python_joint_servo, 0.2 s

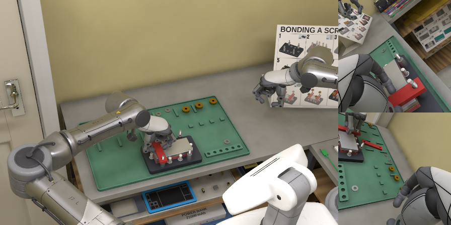R joints 94 89 -91 116 106 -43 -2, 612 -326 997, 0 0 -100, 71 71 0, 11, tips 16 31 122, 18 70 124, 7 47 80, -11 43 71. L joints 81 53 -75 107 108 -50 -26, 604 51 900, -1 -2 -100, 0 100 -2, 12, tips 17 -32 122, 18 -71 124, 7 -48 68, -11 -47 60. Torso joints 627. Base. Camera -352 408 2049, 67 -27 -69, -33 -94 5
right.servo_j([1.649, 1.560, -1.592, 2.032, 1.853, -0.748, -0.036])
right.gripper.move(0.011)
right.move_thumb(0.016, 0.031, 0.122)
right.move_index(0.018, 0.070, 0.124)
right.move_middle(0.007, 0.047, 0.080)
right.move_ring(-0.011, 0.043, 0.071)
left.servo_j([1.408, 0.929, -1.305, 1.867, 1.876, -0.875, -0.457])
left.gripper.move(0.012)
left.move_thumb(0.017, -0.032, 0.122)
left.move_index(0.018, -0.071, 0.124)
left.move_middle(0.007, -0.048, 0.068)
left.move_ring(-0.011, -0.047, 0.060)
torso.move(0.627)
base.move(0.000, 0.000, 0.000)

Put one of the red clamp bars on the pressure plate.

right.move_thumb(0.016, 0.032, 0.122)
right.move_middle(0.006, 0.047, 0.080)
left.servo_j([1.420, 0.930, -1.288, 1.857, 1.898, -0.899, -0.466])
left.gripper.move(0.020)
left.move_thumb(0.016, -0.026, 0.122)
left.move_index(0.017, -0.076, 0.124)
left.move_middle(0.007, -0.047, 0.073)
left.move_ring(-0.011, -0.045, 0.065)
